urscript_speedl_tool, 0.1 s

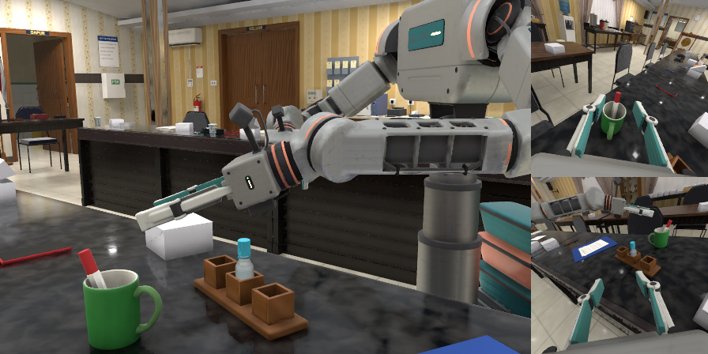R 42 203 1079, -3 41 -91, -100 0 3, 70. L -154 174 697, -93 36 12, 13 0 99, 60. Camera 374, 0 18 98, 100 1 0

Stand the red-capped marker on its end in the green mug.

halt
